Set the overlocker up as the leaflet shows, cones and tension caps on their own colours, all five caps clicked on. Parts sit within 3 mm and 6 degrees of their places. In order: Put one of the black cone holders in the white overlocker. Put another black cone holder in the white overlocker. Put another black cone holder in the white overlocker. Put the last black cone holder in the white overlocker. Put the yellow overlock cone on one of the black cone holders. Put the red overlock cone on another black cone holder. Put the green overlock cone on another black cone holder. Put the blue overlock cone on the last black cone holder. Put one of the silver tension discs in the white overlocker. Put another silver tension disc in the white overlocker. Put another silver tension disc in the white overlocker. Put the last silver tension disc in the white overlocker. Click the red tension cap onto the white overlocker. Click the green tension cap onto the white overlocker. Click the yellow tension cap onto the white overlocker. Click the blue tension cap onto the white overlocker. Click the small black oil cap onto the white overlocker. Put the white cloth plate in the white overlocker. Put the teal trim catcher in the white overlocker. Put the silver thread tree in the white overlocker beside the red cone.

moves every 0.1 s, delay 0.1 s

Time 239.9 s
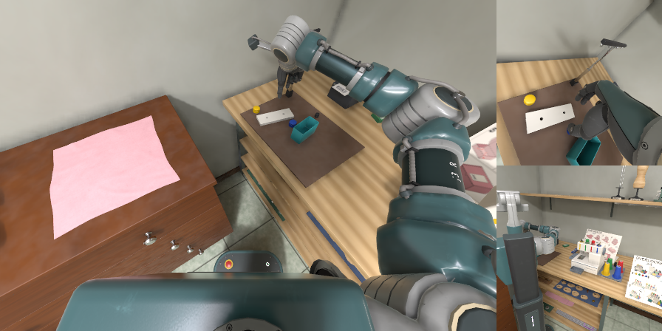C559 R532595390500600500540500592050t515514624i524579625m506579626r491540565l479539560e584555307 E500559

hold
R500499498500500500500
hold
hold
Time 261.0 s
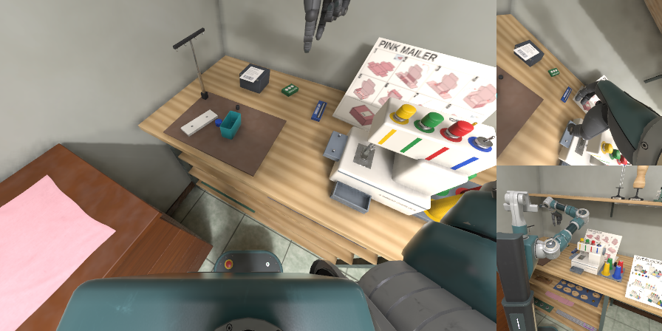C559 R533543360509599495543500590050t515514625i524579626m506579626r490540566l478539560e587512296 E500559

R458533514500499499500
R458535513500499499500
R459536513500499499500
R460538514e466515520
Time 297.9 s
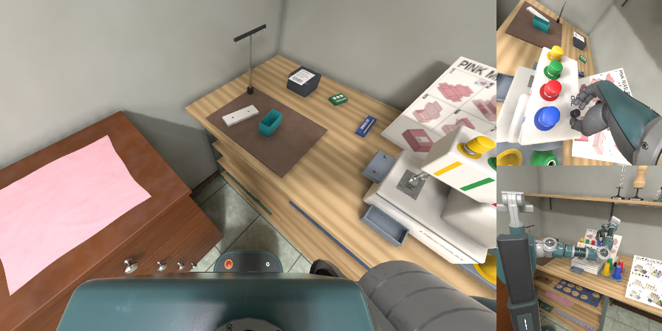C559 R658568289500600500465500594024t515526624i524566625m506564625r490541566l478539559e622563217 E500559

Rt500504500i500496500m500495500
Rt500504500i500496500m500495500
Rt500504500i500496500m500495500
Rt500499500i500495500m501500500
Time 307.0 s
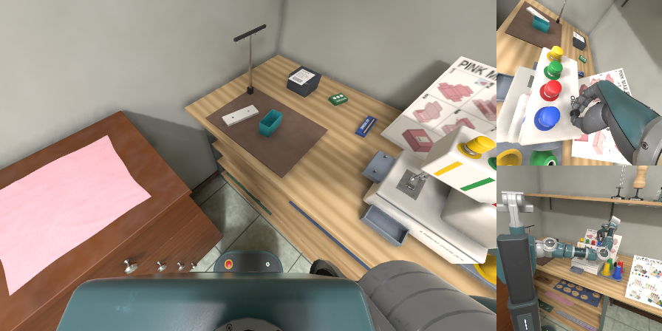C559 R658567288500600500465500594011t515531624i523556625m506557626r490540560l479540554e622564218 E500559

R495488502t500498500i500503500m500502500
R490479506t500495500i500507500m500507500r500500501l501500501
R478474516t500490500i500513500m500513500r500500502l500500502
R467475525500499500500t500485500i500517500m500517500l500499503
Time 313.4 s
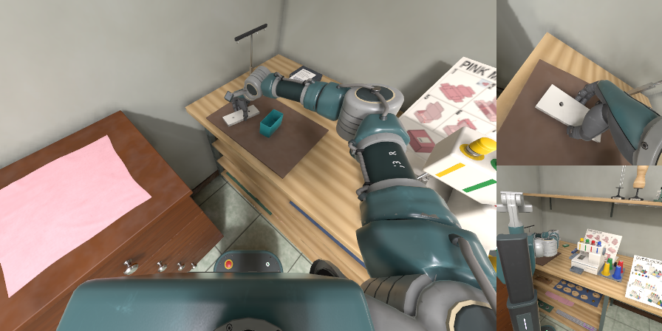C559 R492628396500600500448500585054t515509625i524578626m506578626r490540566l479539560e561559318 E500559

Rt501520498i499494499m500493498r500500497l500500497
Ri499493499m500492498l501500497
Rt501519498i499490499m500490498r500500497l501501497
Rr500500497
Rl500500498
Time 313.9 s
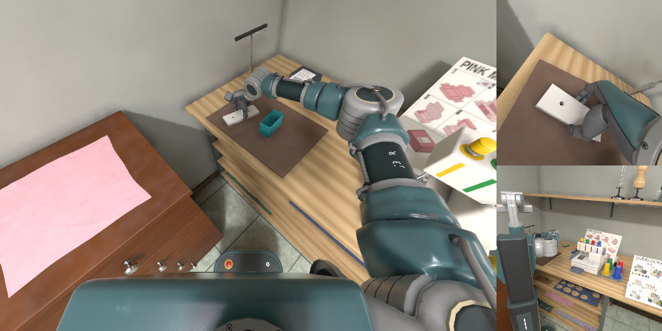C559 R492628396500600500448501585051t515512624i523578625m507578625r490540562l479539556e561560318 E500559

Rr500500497l500500498
R500499498
Rr500501497l500501498
hold
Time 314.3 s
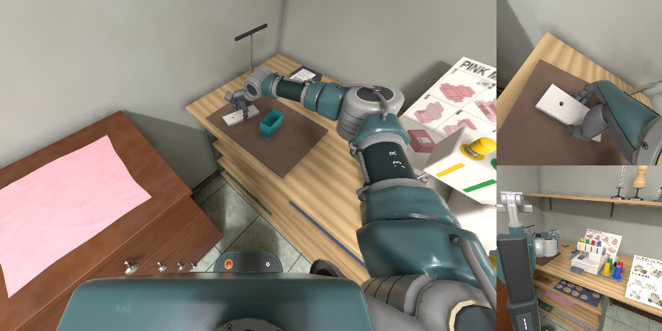C559 R492628396500600500448501585051t515512625i523578625m507578625r491540559l479540553e561559318 E500559

hold
R500489499501503500500r499501499l500501499
R501479499501506500500e502486501
R502476499501511500500e500482502
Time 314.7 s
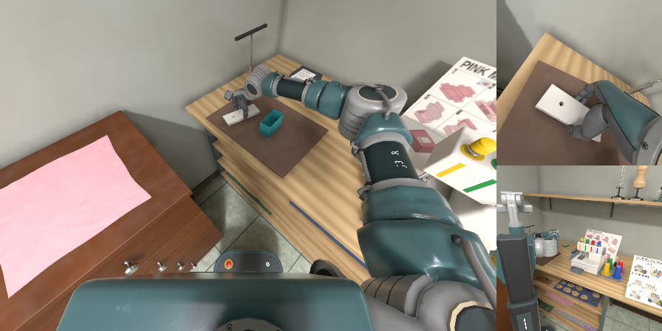C559 R492627396500600500449500586051t515512625i523578625m507578625r490541557l479541552e562559318 E500559

R502481499500516500500m499491498r500502499l500501499
R503484500500518500500
R504486500500519500500
R504487500501519500500
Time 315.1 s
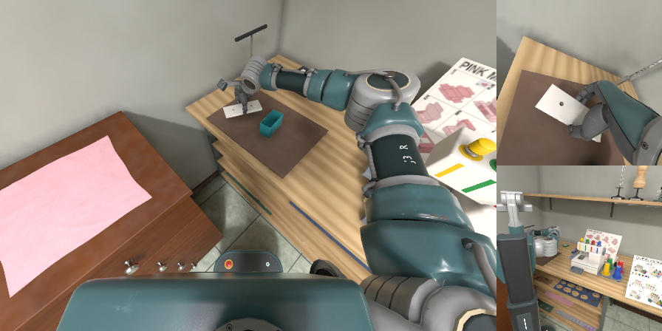C559 R494618396500600500471500596051t515512625i523578625m506578625r490543556l478542551e562552318 E500559

R505487500501519500500
R506487500501519500500
R507485500500519500500e493490501
R509485500500518499500e492487501
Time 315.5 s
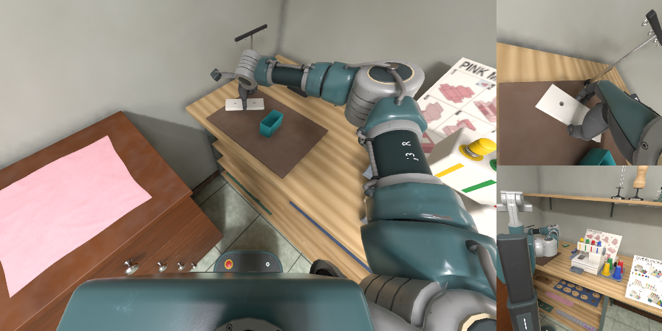C559 R497613397500600502498498600051t515512625i523578625m506578625r490543556l478542551e561549318 E500559

R511483501501518499500
R514481501501519500500
R519478502501519500500
R524476502501519499500
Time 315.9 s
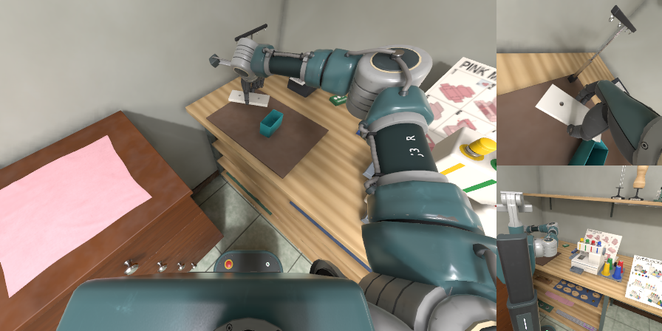C559 R502605398500600503525497597051t515512625i523578625m506578625r490543556l478542551e559544318 E500559

R528474502501519499500
R531473503502518499500
R533473503502518498500e504487497
R534476503502519498500e502487497
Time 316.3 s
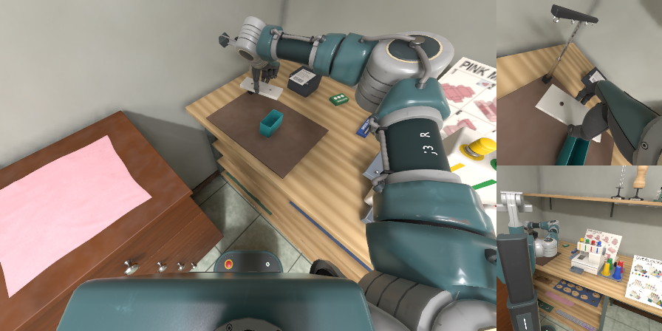C559 R513596399502600504547495588051t515512625i523578625m506578625r490543556l478542551e561539317 E500559

R532479502501519498500
R529483502501518499500
R525485503501518499500
R523487503501518499500
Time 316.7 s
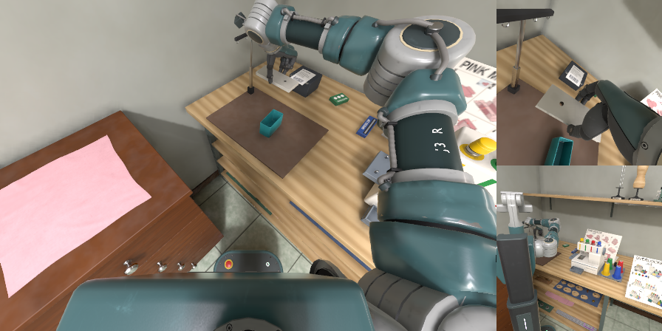C559 R528587401505600505571492570051t515512625i523578625m506578625r490543556l478542551e562534316 E500559

R519488502500516499500
R515490501500512499500
R510493500500509499500
hold
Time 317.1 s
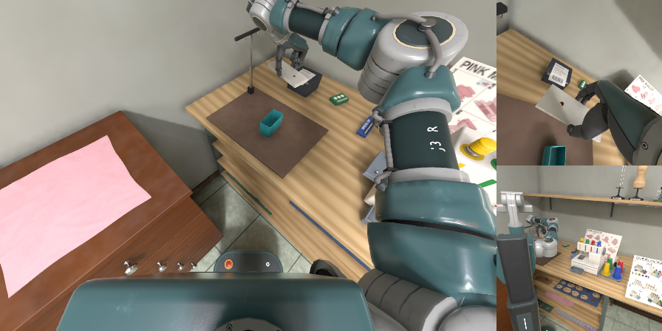C559 R536582402507600504584491553051t515512625i523578625m506578625r490543556l478542551e559533317 E500559

R501498499
R499499499
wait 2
R499495499e497494500
R499487499e497487500
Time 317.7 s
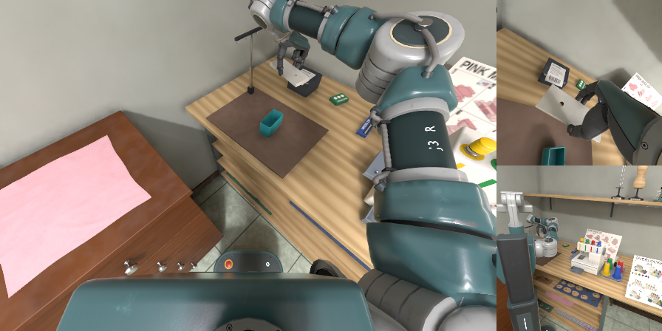C559 R537582402508600504586491551051t515512625i523578625m506578625r490543556l478542551e558533317 E500559

R499478498e498481500
R499474498e498480501
R499473498e498479501
R499476499t500519498e498479501
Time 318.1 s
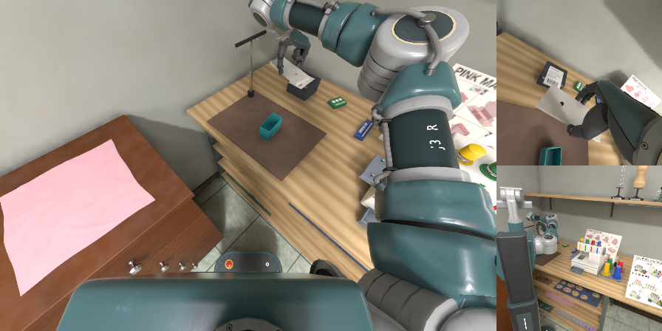C559 R537580402508600504585491551051t515512625i523578625m506578625r490543556l478542551e558532317 E500559

R499477499e497479501
R499478499e498480501
R499480498e498481501
R499486498e499485501
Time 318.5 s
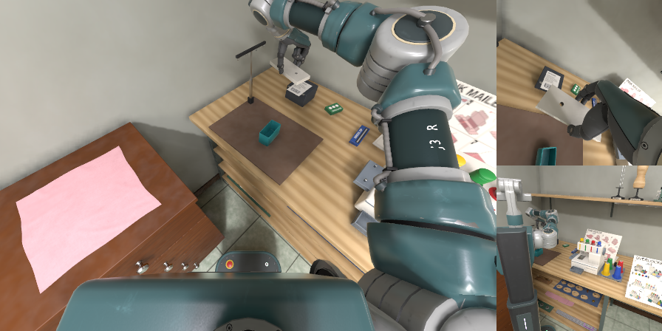C559 R537580402508600504585491551051t514512625i523578625m506578625r490543556l478542551e558532317 E500559

hold
hold
hold
hold
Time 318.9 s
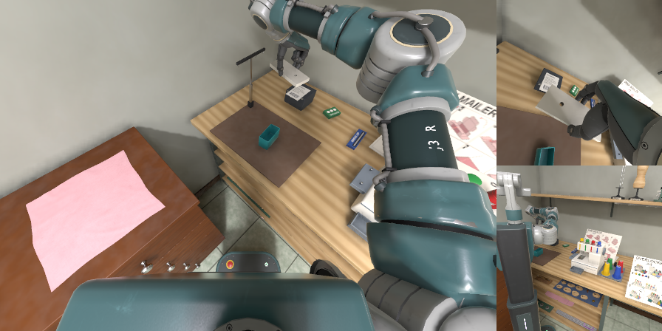C559 R537582402508600504585491551051t514512625i523578625m506578625r490543556l478542551e558533317 E500559

hold
B499501497
B493505487
B483512469
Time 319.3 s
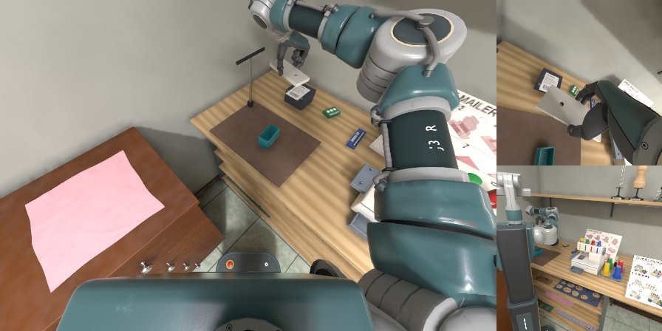C559 R537582402508600504585491551051t514512625i523578625m506578625r490543556l478542551e558533317 E500559

B473520451
B467526440
B466527437
B469524442
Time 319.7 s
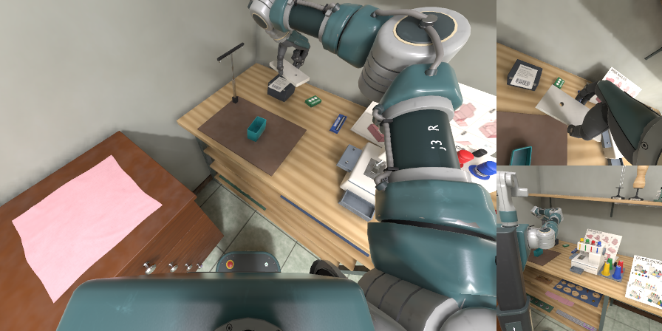C559 R537581402508600504586491551051t514512625i523578625m506578625r490543556l478542551e557532320 E500559

B476519454
B486512472
hold
Rt502519497m500492499
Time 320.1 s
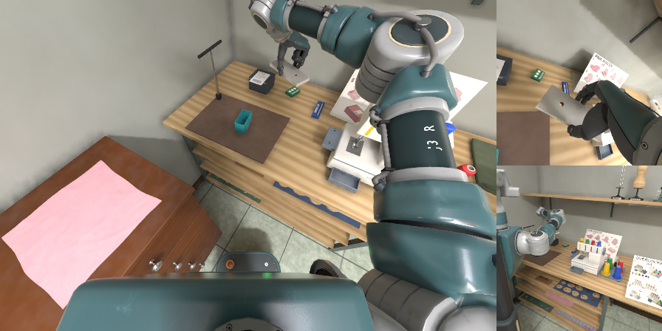C559 R537581403508600504585491551051t514512625i523578625m506578625r490543556l478542551e558533318 E500559

hold
hold
hold
hold
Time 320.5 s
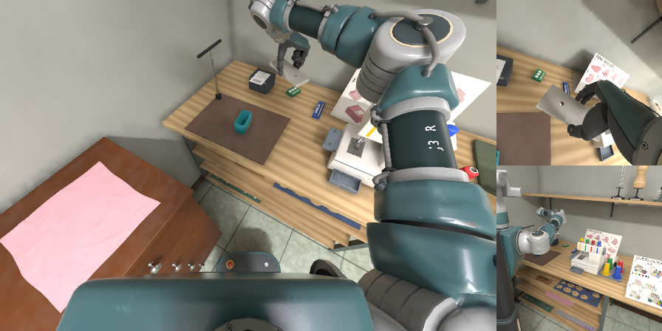C559 R537582402508600504585491551051t514512624i523578625m506578626r490543556l478542551e558533316 E500559

hold
hold
R507503493500504500500
R516507487500509499500
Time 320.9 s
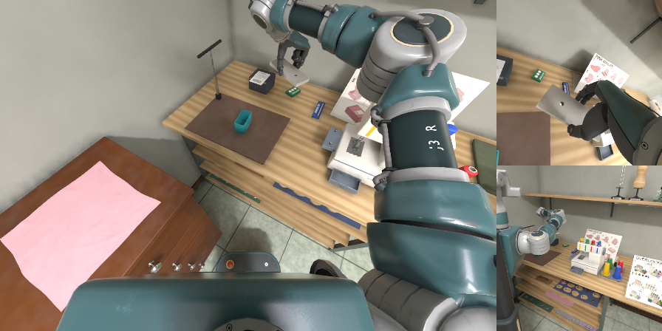C559 R537582402508600504586491551051t515512624i523578625m506578626r490543556l478542551e558533317 E500559

R526512480501514499500
R531514477501517499500
R533514477500518499500
R533513479500518499500e515506497
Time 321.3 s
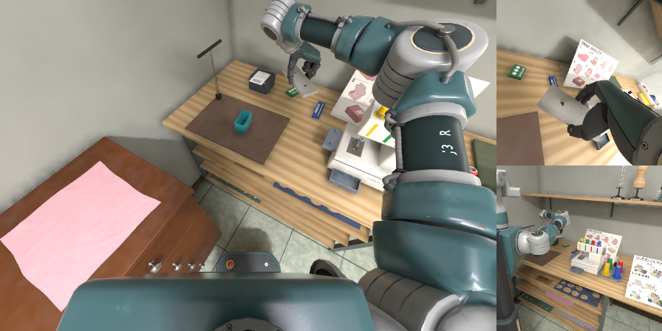C559 R549587394510599503594490532051t515512624i523578625m506578626r490543556l478542551e566535315 E500559

R533513480500519499500e514505496
R536514479500519498500
R539517476500519498500
R540520474500519498500
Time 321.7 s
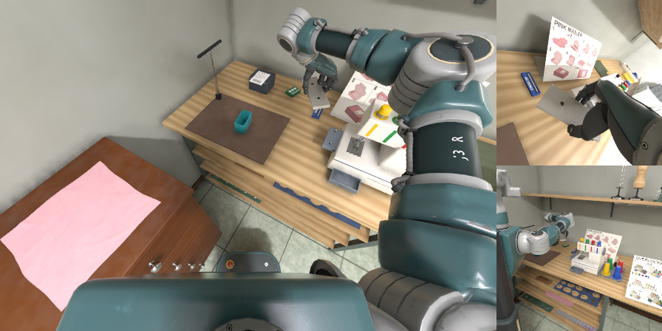C559 R564593386513599501599487505051t515512624i523578625m506578626r490543556l478542551e573537313 E500559

R538523475500519499500e519514493
R533528478499518499500e511508495
R525532482499518499500e502511501
R518534486499518499500e497520504
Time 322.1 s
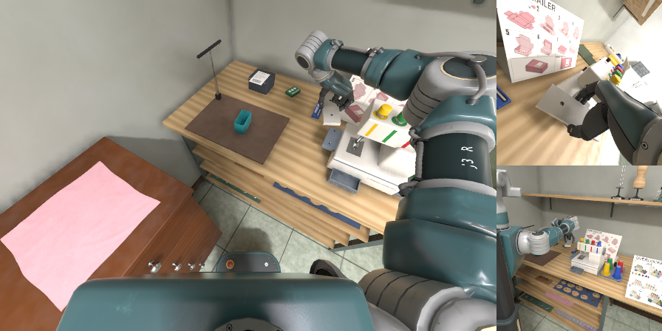C559 R579604377514599497597486479051t515512624i523578625m506578626r490543556l478542551e582542310 E500559

R512536490499517499500e492523505
R508534493500515499500
R506528494500512499500
R505522494500509500500
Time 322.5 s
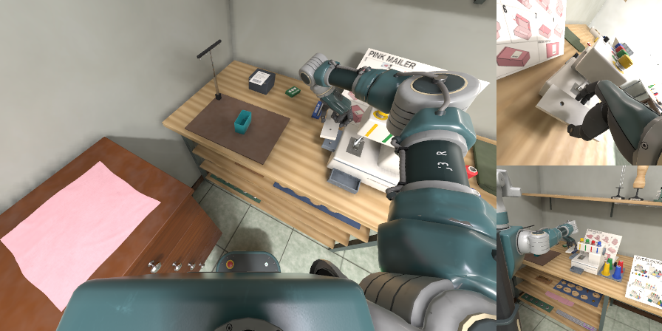C559 R584618373514599493590485459051t515512624i523578625m506578626r490543556l478542551e580550311 E500559

R505515495500505500500
R505509495
R503503496
R501500497
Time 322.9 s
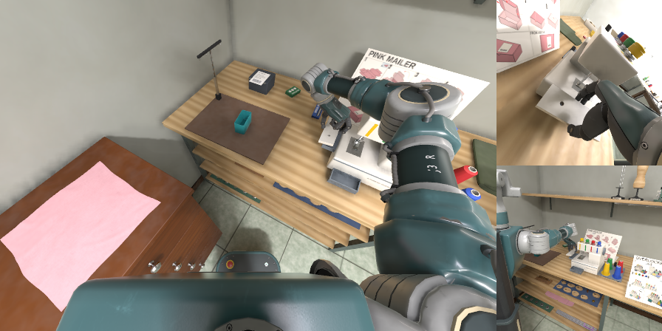C559 R587626371513599492586484451051t515512624i523578625m506578626r490543556l478542551e579555312 E500559

hold
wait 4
R502502496
R505504494
R506505493
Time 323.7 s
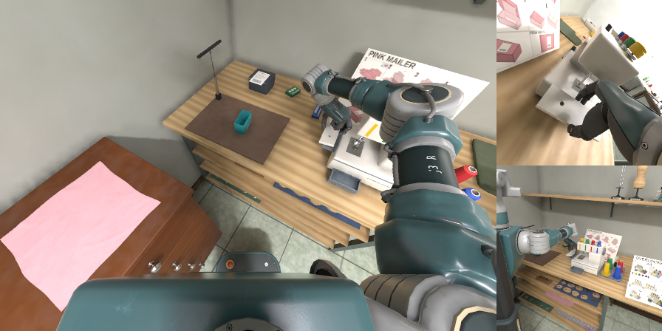C559 R587626371513599492586484451051t515512624i523578625m506578626r490543556l478542551e580555311 E500559

R504504495
R502504496501500499500
R499504498
R498504499
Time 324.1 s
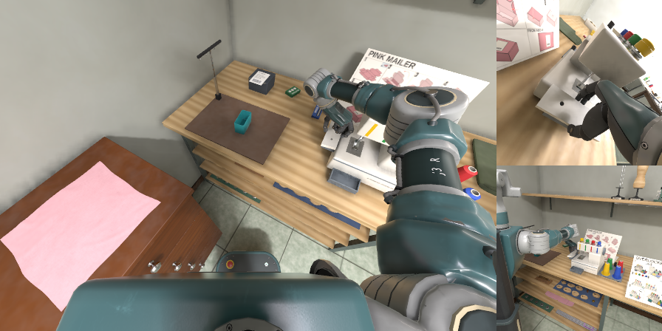C559 R590628369514599492586484451051t515512624i523578625m506578626r490543556l478542551e582556310 E500559

R499503499
R500502498t503518498m500490498
R501502497
R502502497
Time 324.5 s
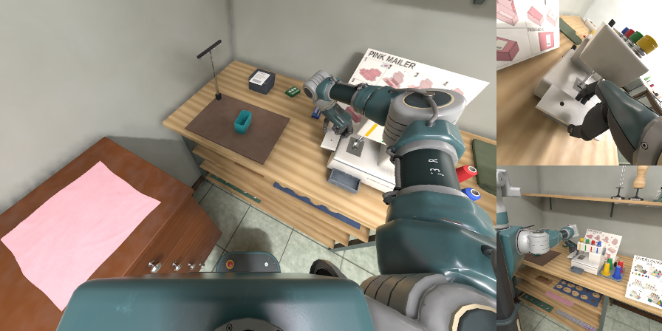C559 R590630369514599493586484451051t514512624i523578625m506578626r490543556l478542551e582557310 E500559

R503501497
hold
R502499498500500500500
R502499499
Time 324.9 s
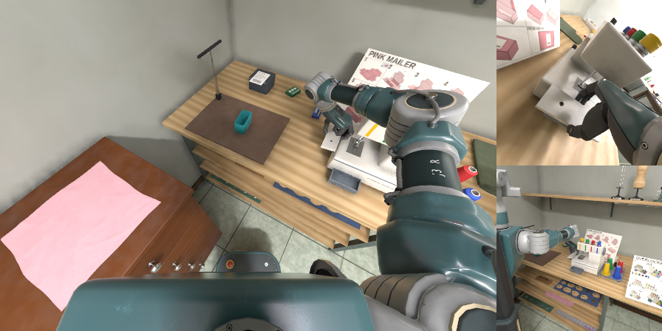C559 R591630368514599493586484452051t515511624i523577625m506577626r490543556l478542551e583557309 E500559

hold
Ri499492499m500493498
R500500498
R499500497
hold
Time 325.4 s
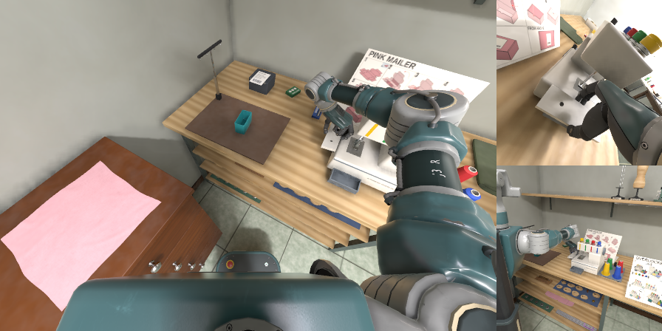C559 R591630368513599492586485452051t515511624i523577625m506577626r490543556l478542551e583557310 E500559

R499499498
R499500499
hold
R499501500t501520498i500492499
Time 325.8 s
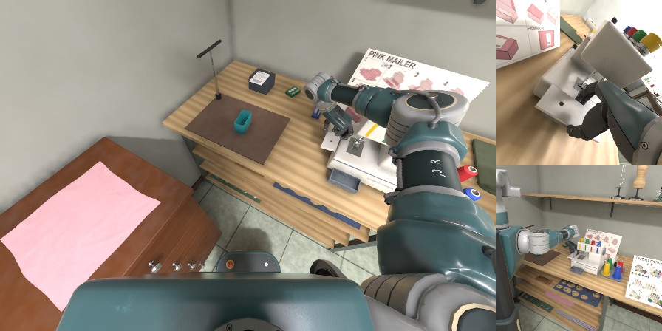C559 R591631368514599493586484452051t516511625i523577625m507577626r490543556l478542551e583557309 E500559

hold
hold
R499500499
hold
Rt501515498i499494499m500494499
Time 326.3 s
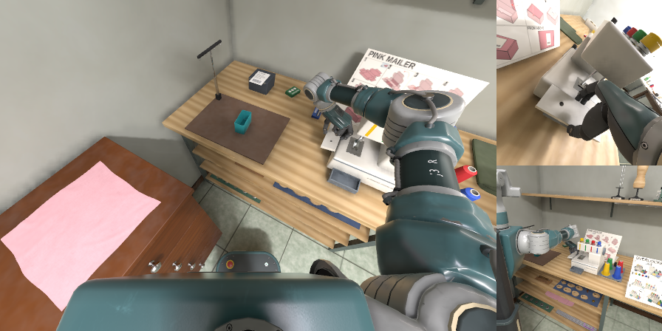C559 R591631369514599492586484452051t515511625i524577625m507577625r490543556l478542551e582558310 E500559

Rt500505500i500498500m500498500
Rt500499500i500501500m500501500
Rt500499500i500501500
Rt500498500i500502500m500502500
Rt500498500i500502500m500503500
R499500499t500495500i500507500m500508500r500499501l500499501
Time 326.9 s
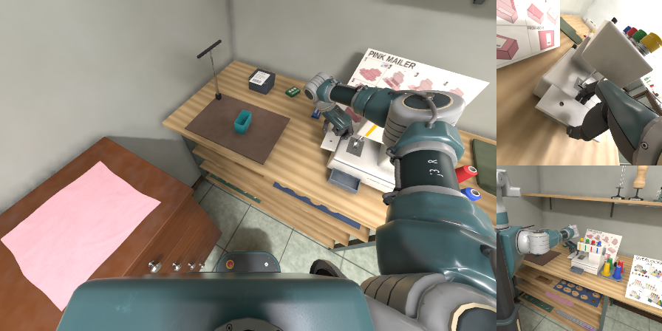C559 R591631369514599492586484451056t515509625i524579626m506579625r490543556l478542551e582558310 E500559

Rt500497500i500507500m500510500r500499502
Rt500499500m500509500r500498506l501498505
Rt500501500r500499504l500499503
Rm500499500l501499506
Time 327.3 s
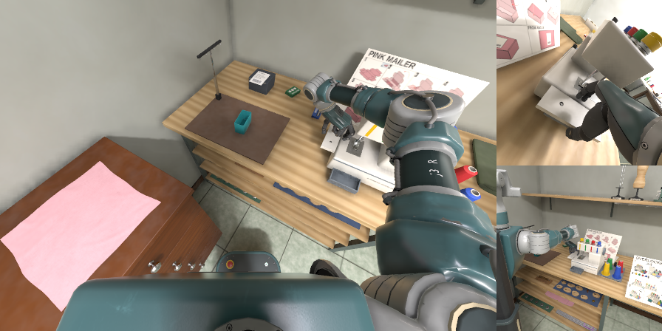C559 R590631369514599492586484452067t515506625i524586626m507589625r490541560l478540554e582558310 E500559

Rt500501500r500498503
Rr500498504l501499504
hold
Rm500499500r500500502
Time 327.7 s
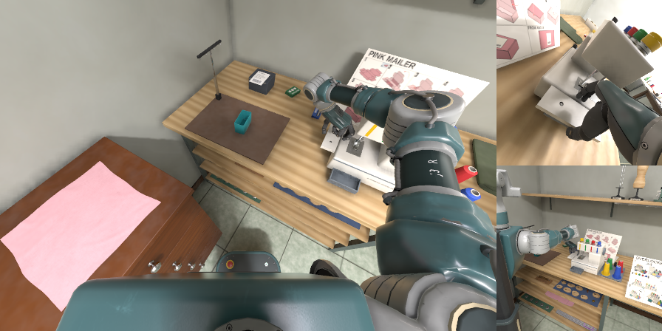C559 R590631369514599492586484452066t515507625i524587626m506587625r490539564l479539559e582558310 E500559

Rr500501501
Rr500501501
R498498499
R495493501
R491488503
R490487504
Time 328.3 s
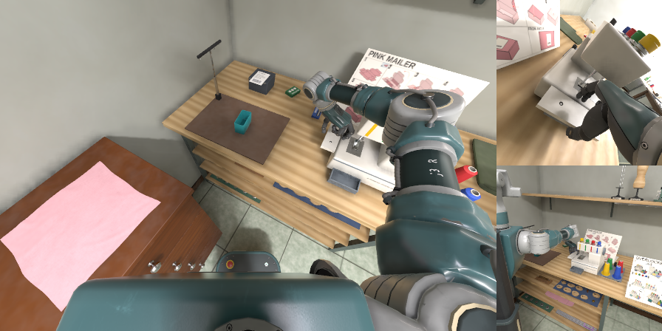C559 R590630369514599492586484452065t515507625i524587626m506587625r490540566l479539559e582557310 E500559

R492491502
R496495500
R498497499
hold
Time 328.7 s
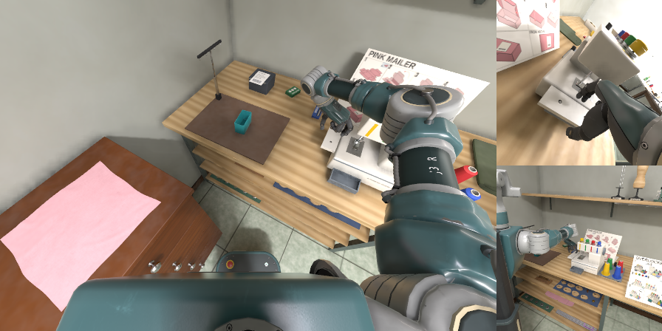C559 R587627370514599492586484451065t515507625i524587626m506587625r490540566l479539559e580556311 E500559

hold
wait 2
R495494501
R491488504
R489486504
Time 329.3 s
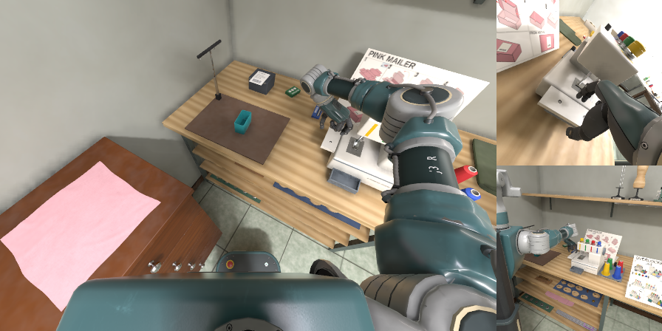C559 R586625371514599492586484451065t515507625i524587626m506587625r490540566l479539559e579556311 E500559

R492490502
R496495500
hold
R499499499
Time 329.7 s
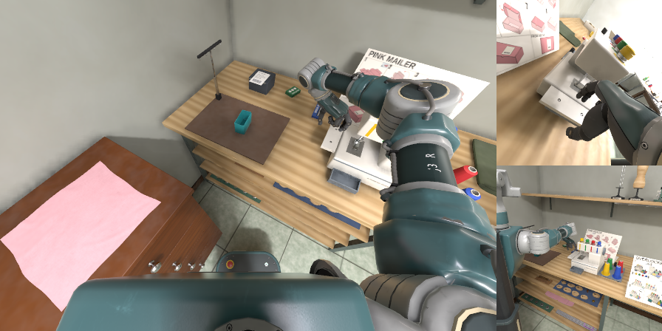C559 R584622372514599492586484451065t515507625i524587626m506587625r490540566l479539559e578554312 E500559

hold
R498498499
R495493501e493495504
R491488503
R490487504
R492491502
